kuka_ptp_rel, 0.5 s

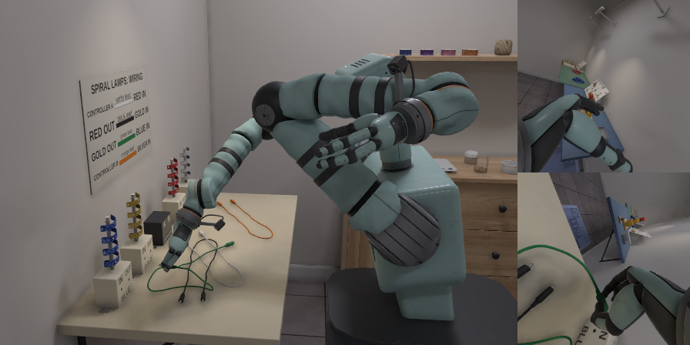R joints 114 45 -112 93 100 -15 -22, 578 -4 98, 48 -1 -88, 1 100 -1, 2, tips 15 27 91, 15 48 91, 5 37 55. L joints 139 15 35 144 -24 -163 56, 217 390 506, 95 -5 -30, -4 -100 5, 81, tips 13 10 103, 18 -89 104, 3 -89 105. Torso joints 187. Base. Camera 233 1043 659, 11 -95 -28, -99 -11 0

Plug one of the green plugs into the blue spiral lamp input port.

R: PTP_REL {A1 -0.30, A2 -0.75, A3 0.40, A4 -0.93, A5 0.84, A6 -0.62, A7 -0.49}
R: GRIP(0.0)
L: PTP_REL {A1 -0.46, A2 0.59, A3 1.19, A4 0.06, A5 0.74, A6 0.42, A7 -0.41}
SET_base({forward 13.8, left 21.5, turn_left 0.00})
